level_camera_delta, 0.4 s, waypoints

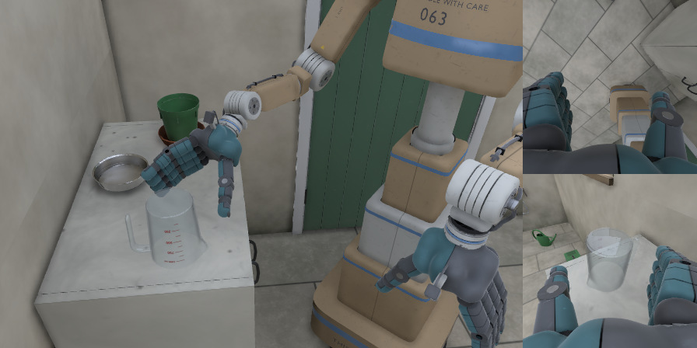R -162 609 762, -44 43 -79, -88 -5 46, 156, tips 0 -97 180, 43 93 183, 14 93 183, -14 93 183, -43 93 183. L 308 635 467, 0 100 0, -78 0 63, 156, tips 0 97 180, 43 -93 183, 14 -93 183, -14 -93 183, -43 -93 183. Camera 1626, 0 59 81, 100 0 0

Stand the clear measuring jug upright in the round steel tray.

R494505490500501500489t500512500i500489500m500489500r500489500l500489500 L500500500
